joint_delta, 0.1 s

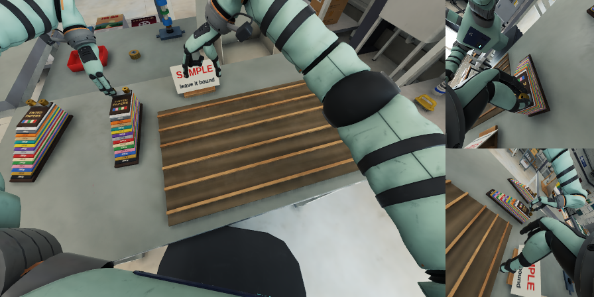R joints 98 11 -39 54 -125 103 107, 545 133 152, 0 0 -100, -16 99 0, 50, tips 13 -3 104, 12 82 105, 5 36 62. L joints 102 71 -102 51 -98 142 -17, 518 425 94, 1 -1 -100, 78 62 0, 11, tips 13 -28 105, 20 -50 105, 5 -52 105. Torso joints 176. Base. Head 9 49. Camera 179 14 424, 48 10 -87, 15 -99 -3

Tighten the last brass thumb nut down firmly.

R500500500502500500501499t499501500i500500500m500501499 L566452385517405552233489t498491497i500503499m500503498 B500500500
